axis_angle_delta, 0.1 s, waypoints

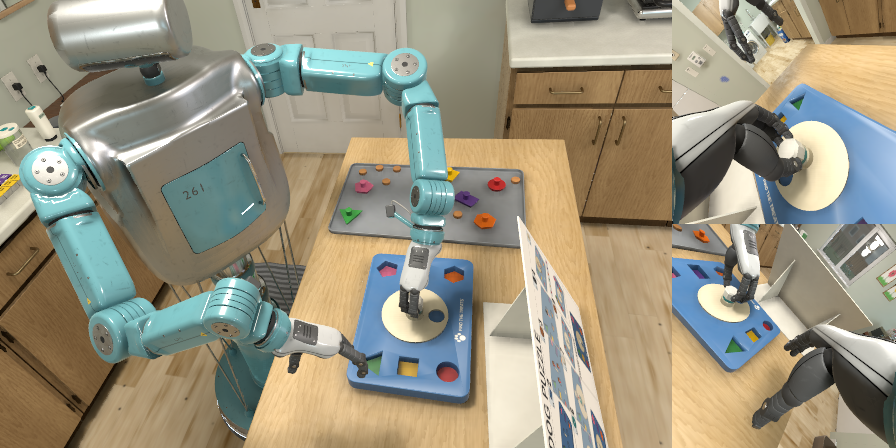R 542 -73 162, 0 0 -100, 70 71 0, 96, tips 15 -12 123, 21 106 124, 4 106 125. L 518 174 82, -1 0 -100, -48 88 0, 29, tips 16 -24 124, 24 -68 125, 6 -68 125. Base. Camera 931 -263 883, -60 41 -68, 66 74 -14

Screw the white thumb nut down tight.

right position: -0.1 0.0 0.0; thumb: 0.0 0.0 0.0
left position: 0.0 0.1 0.0; rotation: 0.00 -0.04 -1.00 13.5; gripper: 1.5; thumb: 0.1 -3.1 -1.1; index: -0.3 1.6 -0.4; middle: 0.0 1.6 -0.6
base: 0.0 0.0 0.0
